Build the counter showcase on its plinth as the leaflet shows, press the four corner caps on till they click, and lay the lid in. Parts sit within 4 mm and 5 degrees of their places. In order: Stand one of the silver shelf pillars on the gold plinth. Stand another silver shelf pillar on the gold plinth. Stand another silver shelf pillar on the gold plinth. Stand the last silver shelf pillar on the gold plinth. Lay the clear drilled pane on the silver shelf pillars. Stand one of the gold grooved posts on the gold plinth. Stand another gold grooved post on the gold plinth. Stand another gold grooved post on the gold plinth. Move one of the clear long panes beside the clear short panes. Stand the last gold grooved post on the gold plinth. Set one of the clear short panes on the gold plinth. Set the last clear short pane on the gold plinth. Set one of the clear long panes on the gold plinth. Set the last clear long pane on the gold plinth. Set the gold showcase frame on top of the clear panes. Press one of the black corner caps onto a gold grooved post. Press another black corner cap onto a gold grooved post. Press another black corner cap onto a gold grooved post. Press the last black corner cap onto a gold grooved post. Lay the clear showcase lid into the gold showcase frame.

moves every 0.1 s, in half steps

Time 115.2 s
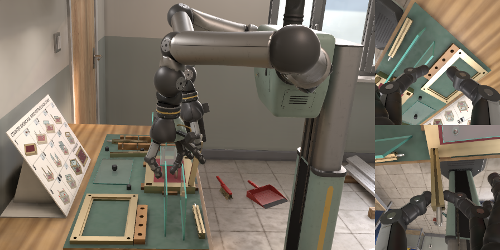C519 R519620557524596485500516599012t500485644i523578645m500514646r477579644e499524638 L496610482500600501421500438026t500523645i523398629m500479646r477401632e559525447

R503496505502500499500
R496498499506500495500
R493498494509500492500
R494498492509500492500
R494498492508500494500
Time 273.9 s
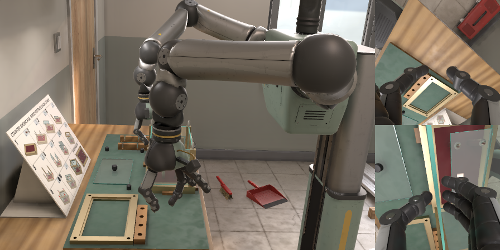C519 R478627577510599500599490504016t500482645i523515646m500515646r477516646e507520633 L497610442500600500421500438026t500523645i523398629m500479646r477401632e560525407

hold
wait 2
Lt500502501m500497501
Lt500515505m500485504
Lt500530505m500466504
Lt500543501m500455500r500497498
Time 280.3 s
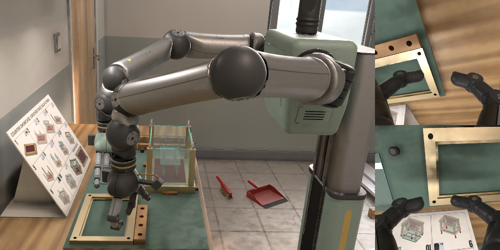C519 R449642531501600491510491401035t500472629i523602629m500525630r477603629e498545588 L472637465501600506473506404036t500528629i523399631m500474631r477400631e529534425

R501548502499508502500 L487514515502488501500r500497497
R504534501 L489514518500488500500
R503518503499502502500 L487512517500490500500
R503506503 L487514515502490501500
L487514515502490501500
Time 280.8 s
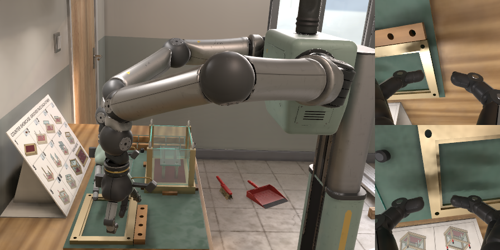C519 R449651531500600491506491401035t500472629i523602629m500525630r477603629e498550588 L467642469501600508484508402036t500528629i523399631m500474631r477400631e525537429

L487514515500488500500
L487514515500488500500
L487514517500490500500
L487514517500490500500
L487514517502490501500
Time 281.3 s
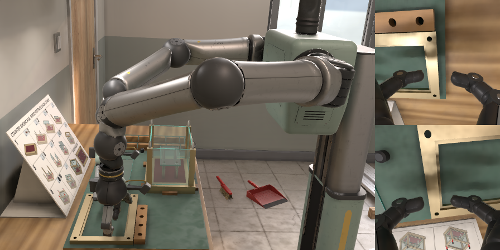C519 R449651531500600491506491401035t500472629i523602629m500525630r477603629e498550588 L463646473500600508494508401036t500528629i523399631m500474631r477400631e521541433

L487512515502488501500
L487514515500488500500
L487514515500490500500
L490512514500492500500
L493508510500494500500
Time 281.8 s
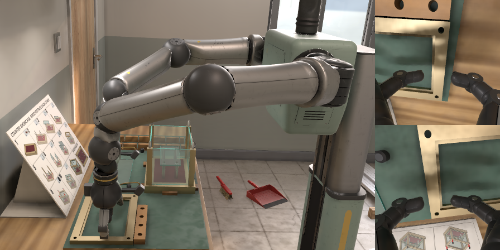C519 R449651531500600491506491401035t500472629i523602629m500525630r477603629e498550588 L459651476500600509504509401036t500528629i523399631m500474631r477400631e518545438

hold
hold
hold
hold
R503514503 L503514503502498501500
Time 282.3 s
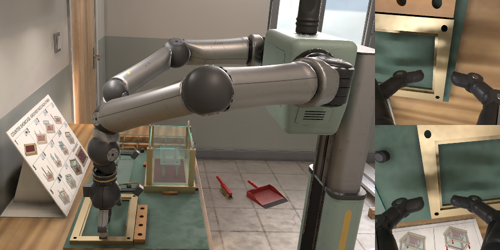C519 R449651531500600491506491401035t500472629i523602629m500525630r477603629e498550588 L458651477500600509505509401036t500528629i523399631m500474631r477400631e518545438

R503530503501502498500 L503530503
R505536504 L502536501
R504534501 L502534501499500502500
R503528503 L503528503
R503518503 L503516503
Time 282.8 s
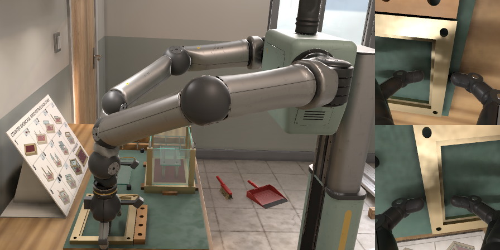C519 R449660531501600491505491401035t500472629i523602629m500525630r477603629e499556585 L458660477499599510506510401036t500528629i523399631m500474631r477400631e517551439

L503508503
hold
hold
Rt500501500m500499500 Lt500499501i500498498m500502500r500498498
Rt500504500m500495500 Lt500496501m500505500
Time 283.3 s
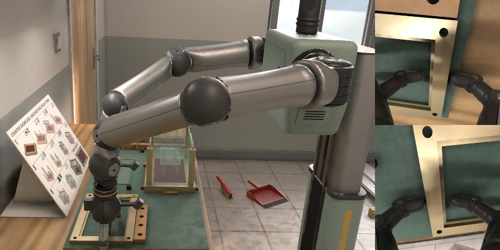C519 R449661531501600491505491401035t500473628i523602629m500525630r477603629e499557584 L458661477499600510506510401035t500527628i523399631m500475631r477400632e517551439

Lm500505500
Rm500495500 Lm500505500r500497497
Rt500503500m500495500 Lt500497501m500505500
Rm500495500 Lm500505500
R503500503t500503500m500495500 Lt500498501m500505500
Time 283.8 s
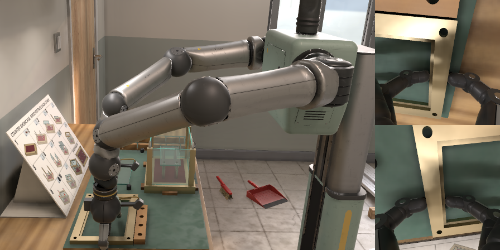C519 R449661531501600491505491401023t500477628i523602629m500517630r477603629e499557584 L458661477499600510506510401023t500523628i523400631m500482631r477401632e517551439

Rt500498500m500495500 Lt500497501m500505500
Rt500499500m500500501 Lt500499501m500502500
Rt500502499i500498502m500495497r500498502 Lt500498499i500499499m500505497r500498498
Ri500496504r500496504 Lt500495497i500502501m500511494r500501500
Rt500504500i500495505m500495498r500495504 Lt500492496i500505504m500515491r500504503
Ri500495504 Lt500494498i500506505m500511495r500505503
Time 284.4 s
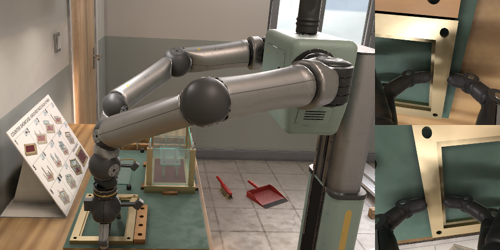C519 R449661531501600491505491401020t500477628i523600632m500515629r477600632e499557584 L458661477499599510506510401020t500522628i523404635m500485630r477405636e517552439

Ri500498501r500498502 Lt500492498i500504503m500512495r500503502
Rt500503499i500499501r500496503 Lt500492497m500513494
Ri500497502 Lt500491497i500502501r500499499
Rr500498501 Lt500491496i500502502m500514493r500498499
Ri500498501r500498501 Li500504503m500515493r500498499
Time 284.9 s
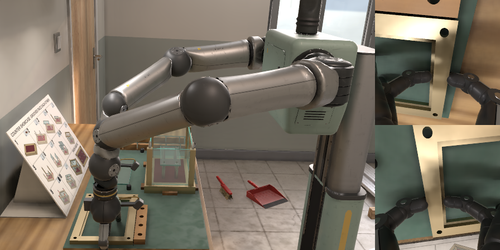C519 R449661531501600491505491401020t500478628i523595636m500516630r477594636e499557585 L458661477499599510506510401019t500522628i523409639m500485630r477413641e517552439

R503498503i500499501 L503498503i500505503r500498499
R503496503 L501494502i500503502
R503492503500502500500 L501490502
R503486503t500505498i500498501m500493497r500498501 L501482502i500501501
R503468503500500500500m500492497r500497502 L503468503e500478500
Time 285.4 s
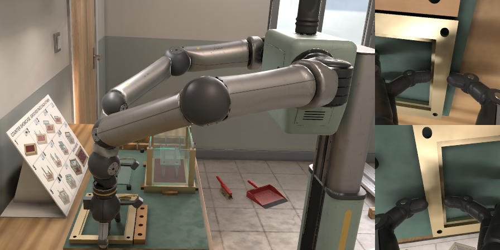C519 R449660531501600491504491401020t500478629i523593637m500515630r477593636e498556585 L458659477499599510506510401019t500522629i523413641m500485631r477411640e517551439

R505452506t500506498i500498501m500491496r500497503e496470505 L505452504i500500499m500514491
R507436510t500507497i500496502m500490495r500497502 L506434508i500498499
R507424512t500507497i500495503m500489495r500496503 L507424510
R512426516t500508496i500495503m500488494r500498501 L513426514
R510422517i500496503r500496502 L508420515
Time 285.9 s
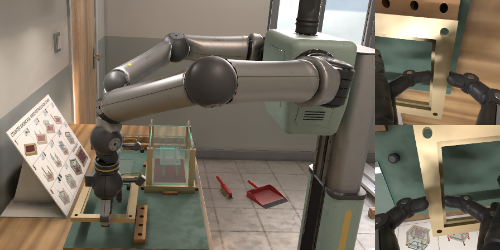C519 R450642533501600491505491401019t500479629i523588640m500515631r477589640e497545593 L459642479499599510506510401019t500522629i523413642m500485631r477411640e519540436

R510424515t500509496i500496502m500486493 L510424515
R510424515i500496502r500496502 L510422515
R510422515i500496502m500485492r500496502 L511422514
R511424518t500510495i500496502m500484491r500495502e509442513 L511424518500500500500
R517430528e511438520 L517430528
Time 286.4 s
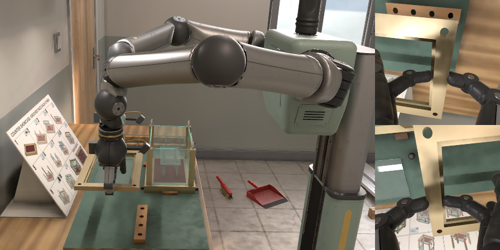C519 R452622537501600491505491401019t500479629i523582643m500515631r477583643e498531600 L462622482498599510506510401019t500522629i523413641m500485631r477411640e522530435

R524438540i500496502r500496502e511452534 L522438538e501456517
R531458553e510470551 L529456550e498462522
R534474562e514472560 L536472563e491478522
R539488567e517470563 L539486567
R539496567 L539494567
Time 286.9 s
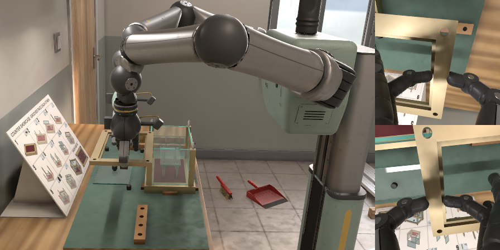C519 R460612551500600491505491401019t500479629i523579645m500515631r477579644e502520617 L469612496498599510506510401019t500522629i523413641m500485631r477411640e522522439

R541498568 L541498568
R541498566 L539498566
R539498566 L539498566
R539498567 L541498566
R541498568 L541498568
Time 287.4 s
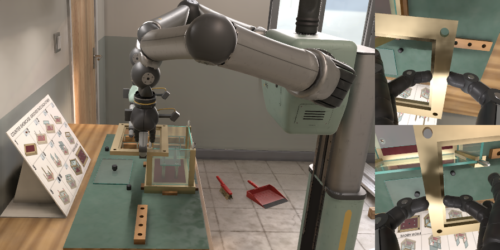C519 R470612570500600490505490401019t500479629i523579645m500515631r477579644e508519637 L480612515498599510506510401019t500522629i523413641m500485631r477411640e518522446

R541498566e531498557 L539498567e481496544
R541498566e534496556 L539498566e482494547
R540496564 L539498566e482496549
R541498566 L541498566
R541498566 L541498566
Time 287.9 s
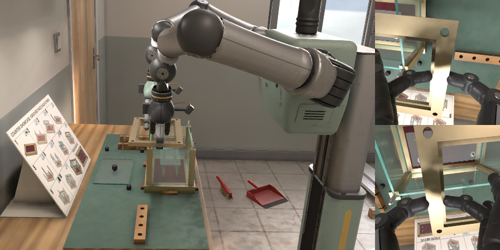C519 R481612588500600491505491401019t500479629i523579645m500515631r477579644e519520655 L490612533498599510506510401019t500522629i523413641m500485631r477411640e513521458

R540498564 L540498564
R537496561 L537498561
R533498551 L532498553
R528498539 L526496541
R518496524 L517498526
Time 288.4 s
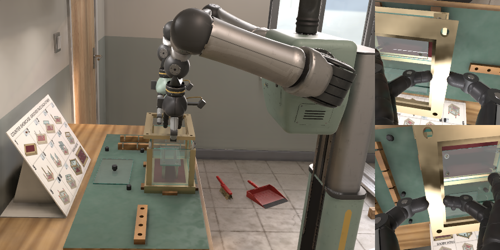C519 R489612604500600490505490401019t500479629i523579645m500515631r477579644e532524669 L499612549498600510506510401019t500522629i523413641m500485631r477411640e509521471

R511496514 L511498514
R505498504 L507498504
hold
hold
hold
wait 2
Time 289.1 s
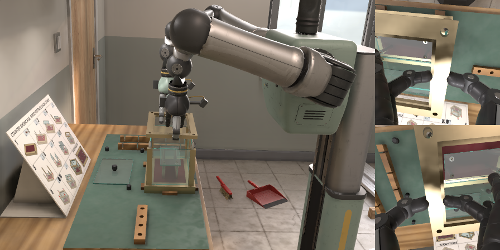C519 R490612607501600491505491401019t500479629i523579645m500515631r477579644e533525670 L500612551499599510506510401019t500522629i523413641m500485631r477411640e509521473

R504496495 L503498497
R504496493 L504498495
hold
hold
hold
R502502499 L502502501
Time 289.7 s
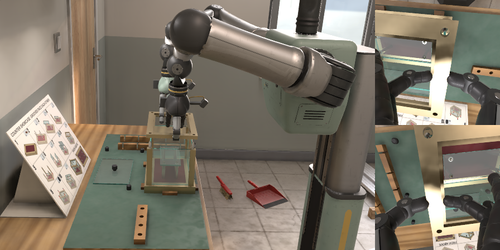C519 R491612606500600491505491401019t500479629i523579645m500515631r477579644e533524670 L500612551499599510506510401019t500522629i523413641m500485631r477411640e509521473

R501506498502500499500e492494493 L502508501500498500500
R501508498e490494491 L502510499
R501508496 L502510499
R503506497 L502506499
R502504499 L502504499
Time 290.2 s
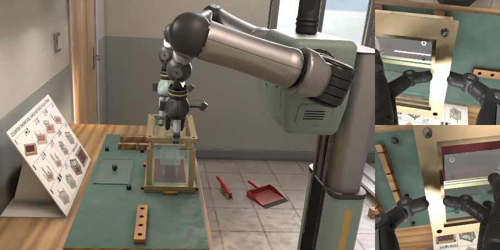C519 R490614606501600492505492400019t500479629i523579645m500515631r477579644e532524669 L500615551499599510507510401019t500522629i523413641m500485631r477411640e508523473

R502502499 L502502499
R503502497 L502504499
R503504497 L502504499
R503504497 L502504499
R503504497 L502504499
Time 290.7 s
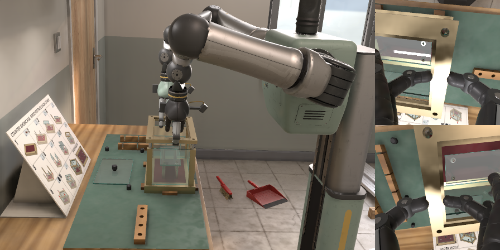C519 R490616606501600492505492400019t500479629i523579645m500515631r477579644e532525669 L500616551499599510507510401019t500522629i523413641m500485631r477411640e508524473

R503502497 L502504499
R502500499
hold
hold
R503502497 L502502499e501496504
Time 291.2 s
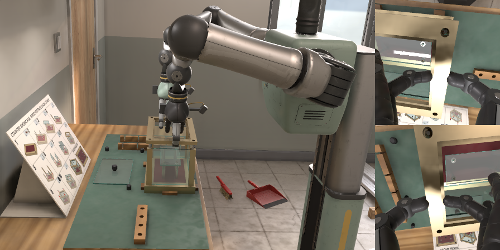C519 R490617606501600492505492400019t500479629i523579645m500515631r477579644e532525669 L500617551499599510507510401019t500522629i523413641m500485631r477411640e508525473

R503506497 L502506499
R503506497 L504506499
R503506497 L502506499
R503508497 L502508499
R505508497 L502508499
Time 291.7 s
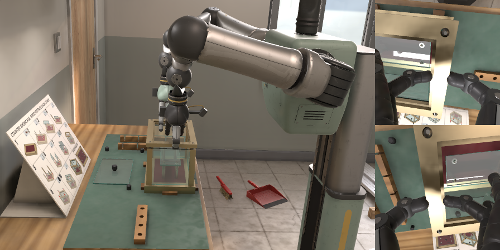C519 R490619606501600492505492400019t500479629i523579645m500515631r477579644e531527669 L500620551499599510507510401019t500522629i523413641m500485631r477411640e508525474

R505506497 L504508499
R503506497 L504506499
R503504497 L502504499
R503502497 L502502499
L502500499
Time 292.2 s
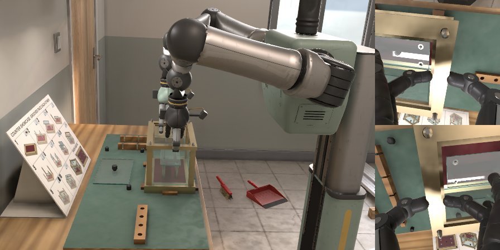C519 R490621606501600492505492400019t500479629i523579645m500515631r477579644e531527669 L500622551499599510507510401019t500522629i523413641m500485631r477411640e507527474

R503500497
L502498499
hold
Rt500508496m500487493r500499501 Lt500493496m500511494
Rt500503499m500495498r500499500 Lt500497499i500499500m500504498
Rt500499500m500501500r500500499 Lt500501500m500499500
Rr500501500
Rt500499500r500501500 Lt500501500
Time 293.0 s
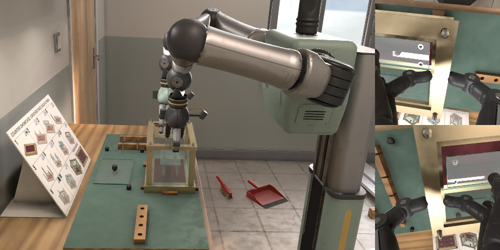C519 R490621606501600492505492400021t500477629i523579645m500516631r477579644e531528669 L500622551499599510507510401021t500523629i523413641m500485631r477411640e507527474

Rm500502500 Lt500501500i500501501m500498500
Rt500497500m500504500 Lt500503500i500502502m500496500
Rt500493500i500508496m500509500r500508496 Lt500507500i500495497m500491500r500495497
Rt500492500i500514492r500514492 Lt500508501i500491494m500491500r500494496
Rt500495500i500514492r500518489 Lt500504500i500492494m500494500
Rt500500499i500513491r500513491 Lt500499500i500494495r500494495
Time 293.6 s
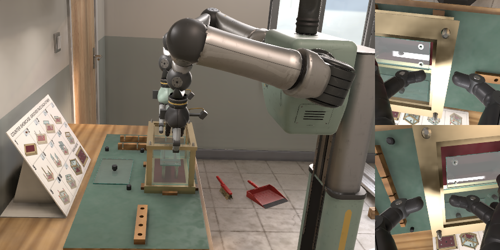C519 R491621606501600492505492400036t500471629i523590639m500524631r477591638e530527669 L500621551499599510507510401037t500530629i523407637m500476631r477407637e507527474

Rt500502500i500511492r500510492 Li500496497
Rt500503500i500509493r500506495 Lt500497500i500494496r500496496
Rr500505496 Lr500495496
Rt500501500m500500499 Li500496497
Li500496497
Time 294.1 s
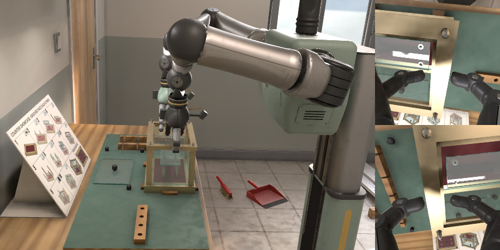C519 R491621606501600492505492400034t500473629i523602630m500525631r477602629e530527669 L500622551499599510507510401034t500527629i523404635m500475631r477405635e507527474

Ri500501499 Li500496497
Li500496496r500496497
Li500496496
L503496497r500496497
L502474494r500496496
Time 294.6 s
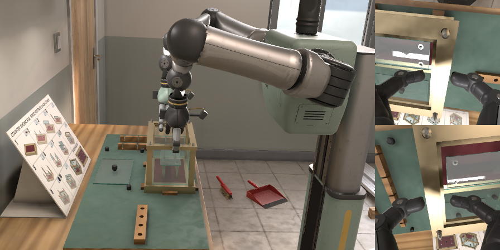C519 R491621606501600492505492400034t500473629i523602629m500525630r477603629e530527669 L500621551499599510507510401034t500527629i523399630m500475631r477400632e507527474

R502494499 L502454486500502500500
R502472499 L502456457500510500500r500497497
R501448498 L501470423498520501500
R484438504502496501500e504470493 L499484402498524501500e525482420
R461442512502492501500e496468486 L499492396498526501500e531486415
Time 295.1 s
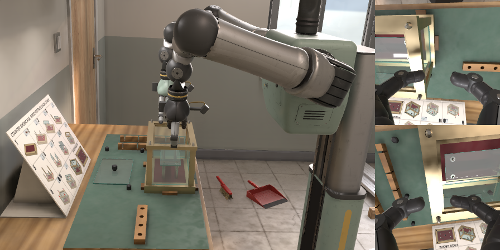C519 R489612607501600492506492401034t500473629i523602629m500525630r477603629e532524669 L500613537499600509494509401034t500527629i523398629m500475631r477400632e512521460

R435464525502490501500e481478478 L497494397498526501500r500496496e536490419
R415488536504492501500t500501500m500499500e470486468 L498496399496524499500
R407500540504492501500 L498496399496524499500
R405500539504490501500t500503499i500498502m500495499r500498501 L498496399496526501500e549482433
R406498537503490503500t500501500i500501500m500499500r500500499 L499496398498526501500e555474439
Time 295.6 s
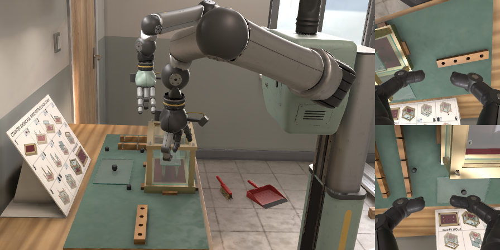C519 R466608616502600494515494401032t500474629i523602629m500524630r477602630e525520661 L499612509500600507470507405034t500527629i523398629m500475631r477400631e524518438

R408496538505490504500m500499500r500501499 L500494398498526501500e553492438
R410496536505490504500t500504499i500498502m500494498r500498502 L502496399496524501500e551506440
R405498539503490503500t500501500i500499500m500499500r500501500 L499496396496526501500e552510442
R406506537503492503500m500499500 L499496398498526501500e552512451
R410518536505492504500t500500501i500502498m500502502 L498496399498526501500e553510453
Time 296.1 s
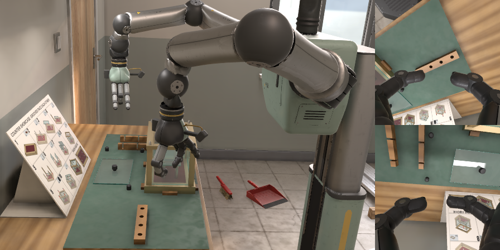C519 R440609626501600497524497403026t500476629i523599632m500520630r477602629e511521643 L498611481501600505448504415034t500527629i523398629m500475631r477400631e541518421

R431546528505492504500i500504496m500501501 L498496399496526501500
R458574517503492503500i500504496 L499494402495524503500
R480594511 L501494404495524503500
R496600505501496502500i500504496 L501496411496524501500
R503596503i500504496e489572495 L500496423496520501500e530508482
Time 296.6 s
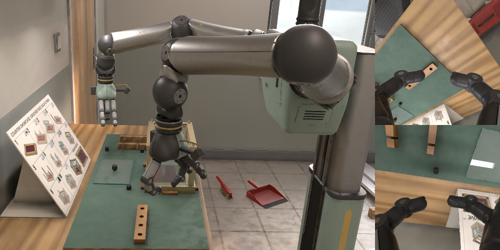C519 R428629630500600499530499405027t500476629i523599633m500521631r477603629e502536631 L498610454500600502429502430034t500527629i523398629m500475631r477400631e555523410

R504586501501498502500e491574489 L500496435498516501500e524504488
R504570501 L500496450498512501500
R504556501i500504496 L502496463498510501500
R504538501 L503498482498506499500
R504528499500498500500
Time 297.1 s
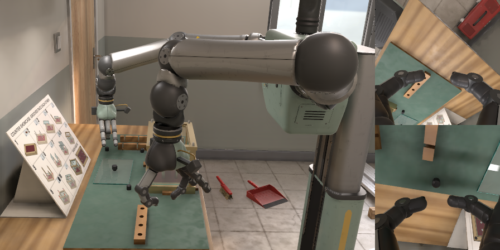C519 R428647631500600500531500405027t500476629i523598633m500521631r477603629e500549629 L497610441500600501422501438034t500527629i523398629m500475631r477400631e561525407

R504514499i500504496 L501498502
hold
hold
R504496501
Ri500504496
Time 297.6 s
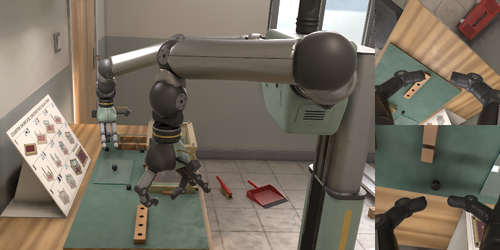C519 R428649631500600500532500405027t500476629i523598633m500521631r477603629e500551628 L497609441500600500422500438034t500527629i523398629m500475631r477400631e561524407

hold
L501498502
R505498504i500506494
hold
hold
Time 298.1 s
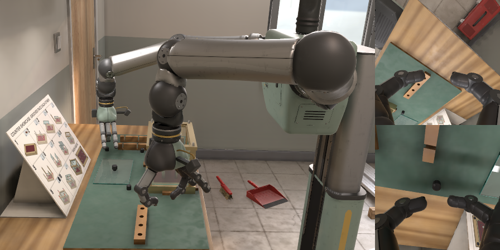C519 R428649631500600500532500405027t500476629i523599632m500521631r477603629e500551628 L497609441500600500422500438034t500527629i523398629m500475631r477400631e561524407

Ri500504496
hold
R504508499
R504522499
R506534502 L501498502
R506538502i500504496
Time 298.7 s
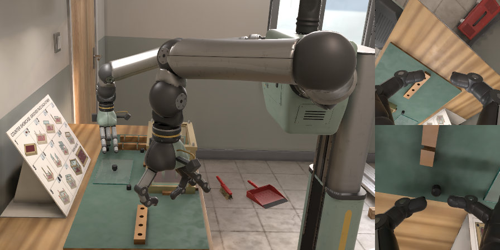C519 R428655631500600500532500405027t500476629i523598633m500521631r477603629e500554627 L497609442500600500422500438034t500527629i523398629m500475631r477400631e560524407

R504532501501500502500
R506524500
R506512500
R504504501i500504496
R504500501
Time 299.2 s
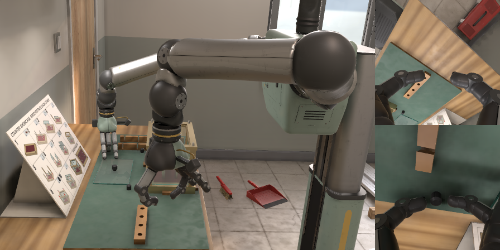C519 R428660631499600501532501405027t500476629i523598633m500521631r477603629e500558625 L497609442500600500422500438034t500527629i523398629m500475631r477400631e560524407

hold
Rt500504500m500497500
Rt500505500m500495500
Rt500505500
R504498501500500500500t500504500m500495500
Rt500503500m500495500
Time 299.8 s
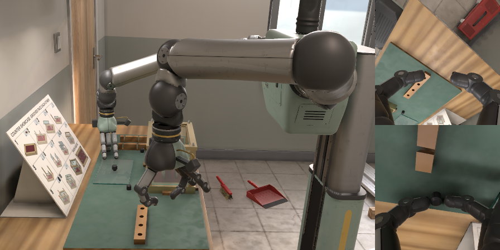C519 R428660631499600501532501405018t500481629i523598633m500516631r477603629e500559625 L497609442500600500422500438034t500527629i523398629m500475631r477400631e560524407

Rt500503499m500495500
Rt500504499m500495500
Rt500500499m500499499
Rt500502498i500503497m500496497r500498501
Rt500503497i500499500m500492495r500495504
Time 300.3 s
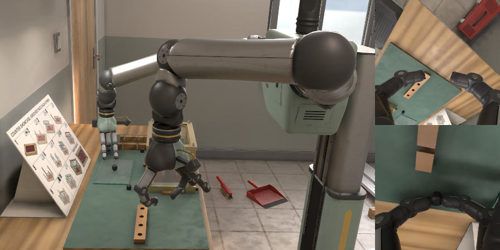C519 R428660631499600501532501405012t500483629i523598633m500513630r477601630e500559625 L497609442500600500422500438034t500527629i523398629m500475631r477400631e560524407

Rt500505497i500496503r500494505
Rt500505497i500494504m500492496r500494505
Ri500494504r500494505
Rt500505498i500495504m500492496r500494505
Ri500496503r500493505
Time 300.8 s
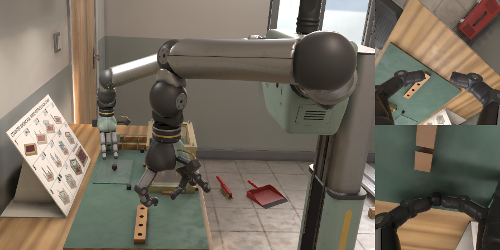C519 R428659631500600500532500405011t500483628i523592638m500512630r477594637e500559625 L497609441500600501422500438034t500527629i523398629m500475631r477400631e560524407

hold
hold
R505476504
R505446504i500496503r500494504
R504418501502498501500r500495503
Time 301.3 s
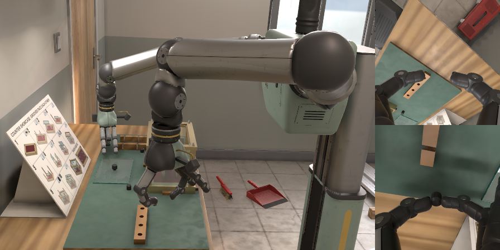C519 R428652631499600500532501405011t500483628i523590640m500512630r477588640e500554628 L497610442500600500422501438034t500527629i523398629m500475631r477400631e560524407

R504400499500496500500
R504392499500496500500
R504392499500494500500m500491496r500497501
R504390499500494500500
R508396500500494500500r500497502
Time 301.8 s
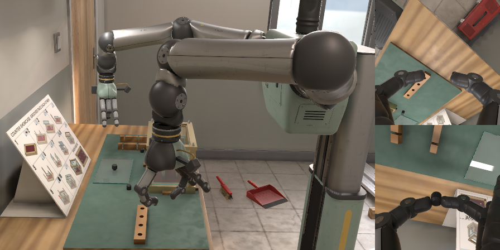C519 R428622631498600501537501407011t500483628i523589640m500512630r477583643e503536633 L497609442500600500422501438034t500527629i523398629m500475631r477400631e560524407

R524402490498490499500r500496502e516436509
R544414477499486498500
R570442466501482498500r500499500
R589474457500478500500r500499500e547458561
R597492451500476500500r500498501e545468555
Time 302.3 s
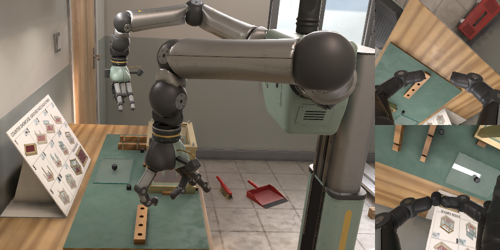C519 R444606623498600500552502414011t500483628i523589640m500512630r477580644e513520646 L497609442500600501422501438034t500527629i523398629m500475631r477400631e560524407

R599500447499476498500e539480545
R597502447499476498500
R594500448499476498500
R584500454499478498500
R576502462499482498500
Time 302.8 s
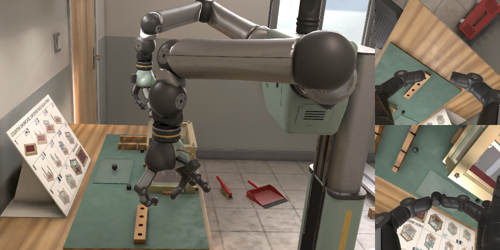C519 R469606609498600500569501428011t500483628i523589640m500512630r477578645e523517657 L497609442500600501422501438034t500527629i523398629m500475631r477400631e560524407

R559510469498484499500
R540520478498486499500
R522522490501492498500
R509518498501496498500
R504510501
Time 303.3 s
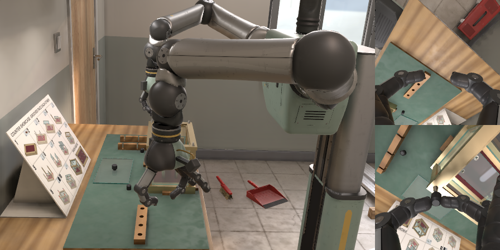C519 R476611605499600500575501434011t500483628i523589640m500512630r477578645e523519659 L497609442500600500422501438034t500527629i523398629m500475631r477400631e560524407

R502504501
hold
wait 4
R501500502
hold
hold
